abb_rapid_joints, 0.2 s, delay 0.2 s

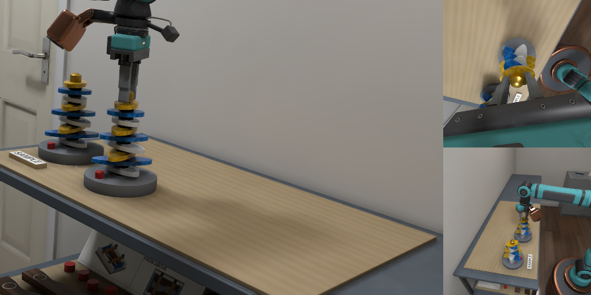R joints -8 -4 92 0 91 -130, 607 80 202, 0 0 -100, -67 -74 0, 34. Base. Camera 61 -1079 417, 55 80 -23, 84 -54 11
MoveAbsJ [-8.4,-4.1,92.4,0.0,91.4,-129.6], vmax, fine, tool0;
g_MoveTo 34.0;
Set_base [0.0,0.0,0.0];

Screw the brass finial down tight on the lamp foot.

MoveAbsJ [-8.4,-4.0,92.3,0.1,91.8,-141.0], vmax, fine, tool0;
g_MoveTo 18.0;
